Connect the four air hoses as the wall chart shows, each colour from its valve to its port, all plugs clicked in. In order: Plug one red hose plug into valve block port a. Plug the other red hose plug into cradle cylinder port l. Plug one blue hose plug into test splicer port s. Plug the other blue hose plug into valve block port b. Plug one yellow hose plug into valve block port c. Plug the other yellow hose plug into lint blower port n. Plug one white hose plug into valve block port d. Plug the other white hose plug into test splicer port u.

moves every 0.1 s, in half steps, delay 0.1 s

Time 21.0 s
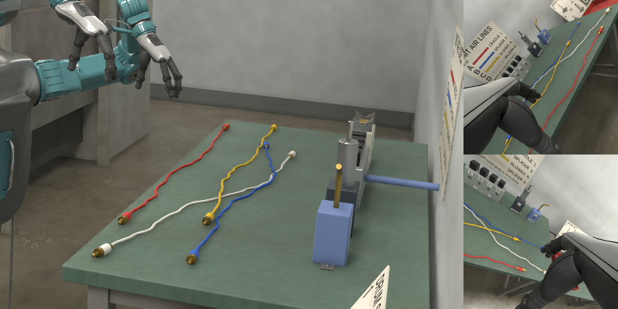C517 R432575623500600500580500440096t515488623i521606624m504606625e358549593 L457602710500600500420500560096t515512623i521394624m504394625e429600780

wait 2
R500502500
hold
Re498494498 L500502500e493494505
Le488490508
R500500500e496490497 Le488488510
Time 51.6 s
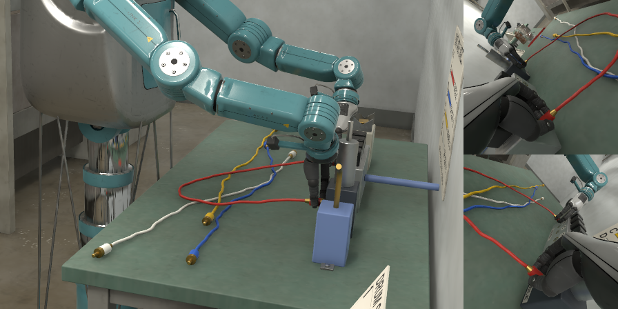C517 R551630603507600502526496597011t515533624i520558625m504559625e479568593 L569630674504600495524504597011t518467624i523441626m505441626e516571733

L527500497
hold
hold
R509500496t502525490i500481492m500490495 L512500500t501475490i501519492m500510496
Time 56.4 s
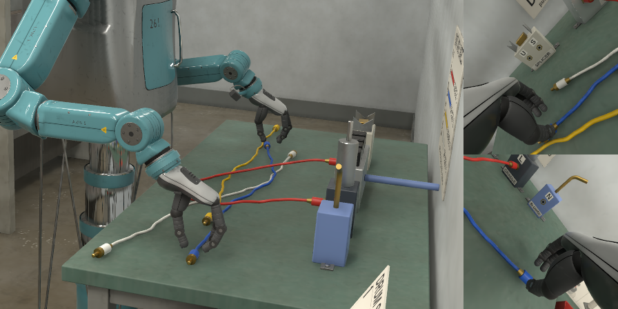C517 R492636553501599487598496482027t515526624i521568626m504567625e400585587 L535637736504599513400504498027t515474624i521432626m504432626e445598766

R497504504 L491528502
L485514515
R500504500 L487504526
R500510500 L492502531
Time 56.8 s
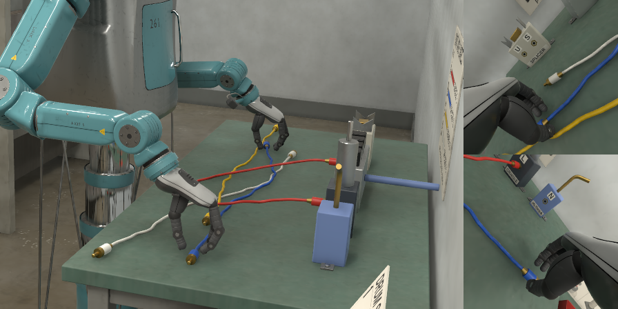C517 R491637554501599487598496482027t515526624i521568626m504567625e400585588 L533642737504599513400504498027t516474624i521432626m504432626e443597765

R502522500 L499504524
R502530500 L500508510
R500524500
Lt498501501
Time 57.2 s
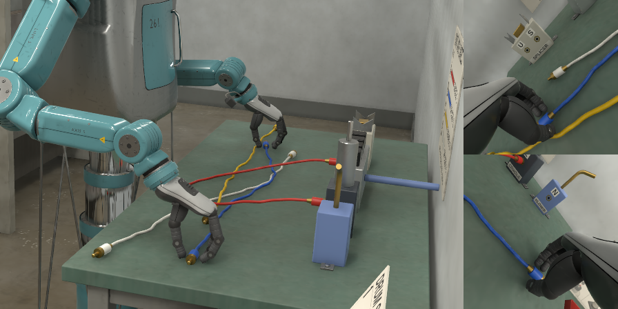C517 R492641554502599487598496482027t515525624i521568626m504567625e401586589 L532642741504599513400504498027t516474624i521432626m504432626e441596768

hold
Lt498502501
hold
Rt500504500i501494499m500495500 Lt499495500i500506500m500506500
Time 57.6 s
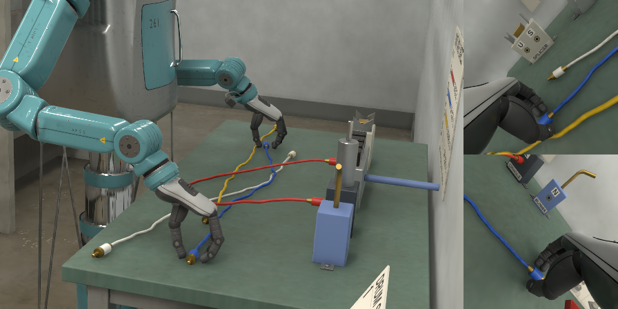C517 R491641554501599487598496482027t515526624i521568626m504567625e401586589 L532641741503599512400504498026t516473624i521432626m504432626e441596768

Rt500509500 L504506503
R500506500t500504500i500494500m500495500 Li500506500
R500506500t500505500i500496500m500495500 Lt500495500i500505500m500505500
Rt501504500i500496500 Lt500495499i500504499m500502499
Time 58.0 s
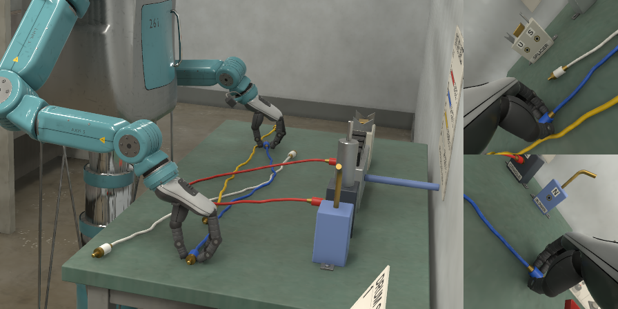C517 R491641554501599487598497482018t514530624i521562625m504562625e401586589 L532641741503599513400503498018t515470625i521438626m504438626e442596768

Ri500497500 L502506502500500500500t502484495i500510497m500505498
Rt501501500i500499500m500499500 Lt503474490i499516493m500508496
Rt502513496i499493497m500496498 Li499515494
R500504500t503524491i499486494m500492496 L502502500t503478492
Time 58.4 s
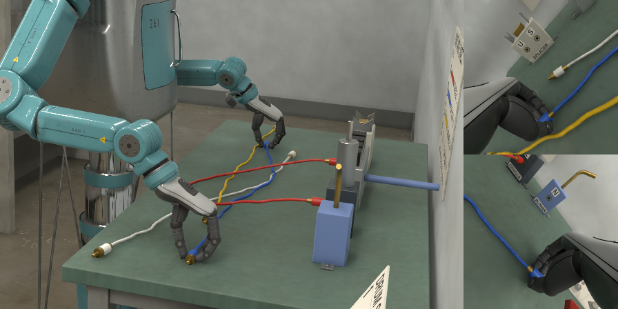C517 R491641554501599487598496482015t514530625i521560626m504560626e401586589 L533642741503599512400503498012t515467624i521441625m504440625e442596768

R500494500t503525490i499486494e498486498 L500492500e493492484
R500478500t503524491i499486495m501492497e496466491 L502476500t502480493i500514495e489480475
R500458500e495450485 L500460500t502484495i500511496m500505498e489468473
R498448500t502522492e493444482 L500448500t501487496i500508497m500504499e492464478
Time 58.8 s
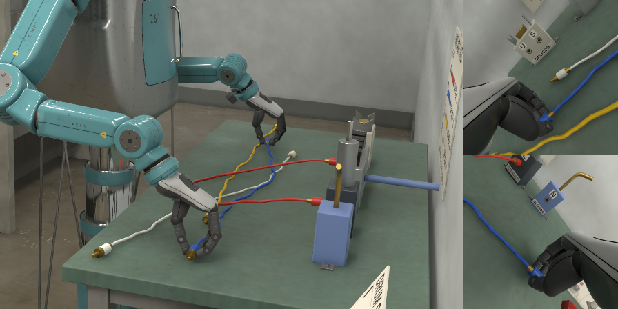C517 R491638554501599487598496482012t515533624i520559625m504559625e400583588 L533638741503599512400503498012t515467624i521441625m504440625e441594766

R500448500t502518494i500487495m500493497e495446485 L500448500t501488496e494462480
R502456500t501514496i500490497m500495498e496450489 L500456500e495462485
R502462500t501513496i500491497e498454491 L500462500e495462487
R500460500t501513496e498452491 L500462500t501488497e497462487
